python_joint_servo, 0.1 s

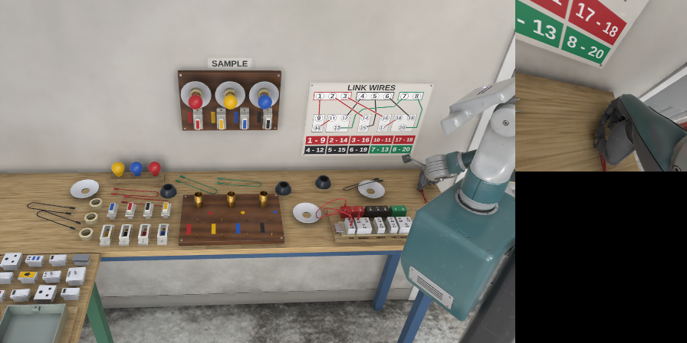R joints 90 87 -131 105 -154 56 -58, 403 -528 846, 12 -2 -99, 41 -91 6, 0, tips 18 39 105, 19 57 108, 6 44 74, -10 40 66, -21 39 59. Torso joints 753. Base. Camera -174 769 1916, 59 -51 -63, -63 -77 3
arm.servo_j([1.569, 1.525, -2.289, 1.824, -2.691, 0.974, -1.015])
arm.gripper.move(0.000)
arm.move_thumb(0.018, 0.039, 0.105)
arm.move_index(0.019, 0.057, 0.108)
arm.move_middle(0.006, 0.044, 0.074)
arm.move_ring(-0.010, 0.040, 0.066)
arm.move_little(-0.021, 0.039, 0.059)
torso.move(0.753)
base.move(0.000, 0.000, 0.000)

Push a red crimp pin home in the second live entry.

arm.servo_j([1.563, 1.526, -2.295, 1.824, -2.702, 0.972, -1.007])
arm.gripper.move(0.001)
arm.move_thumb(0.017, 0.035, 0.108)
arm.move_middle(0.006, 0.043, 0.074)
arm.move_ring(-0.010, 0.040, 0.067)
arm.move_little(-0.021, 0.038, 0.060)
